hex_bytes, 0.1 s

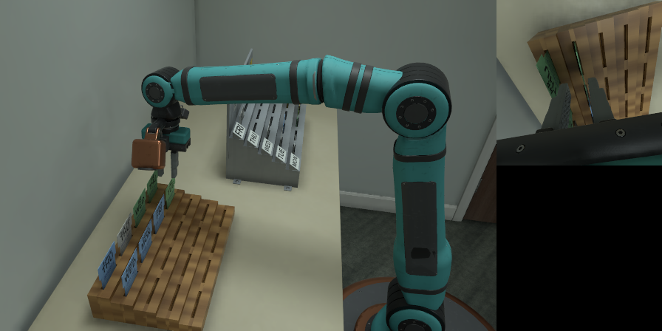R -181 651 883, -2 99 -13, 99 0 -15, 24. Base. Camera 812, 2 58 82, 100 -4 0

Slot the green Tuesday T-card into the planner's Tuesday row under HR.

819810882800800800C70800800800
